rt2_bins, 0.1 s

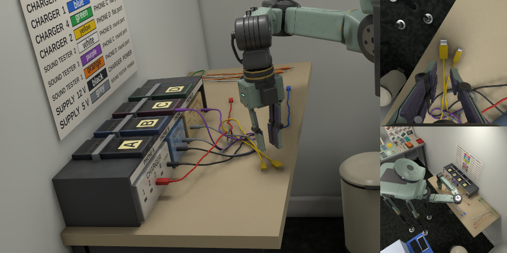R 337 275 854, 0 -1 -100, 19 98 -1, 23. Base. Camera -564 892 1360, 83 -40 -38, -49 -86 -17

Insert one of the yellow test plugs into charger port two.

0 129 128 123 128 128 128 206 128 128 128
